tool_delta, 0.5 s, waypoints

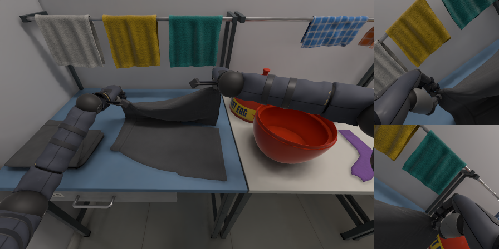R 113 331 591, 2 87 50, 2 -50 87, 0, tips 15 44 123, 19 59 126, 4 58 126, -12 51 122, -28 52 109. L -292 415 611, 1 87 50, -2 50 -87, 0, tips 16 -46 121, 22 -60 126, 3 -57 125, -12 -52 122, -28 -54 109. Base. Head 0 42. Camera 1327, 0 67 74, 100 0 0

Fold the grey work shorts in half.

R513518510500502498500t504529485i500478491m500489495r500500499l500500500 L486488507501499497500t504476487i499522491m501509496r500500500l500500500 B481500492
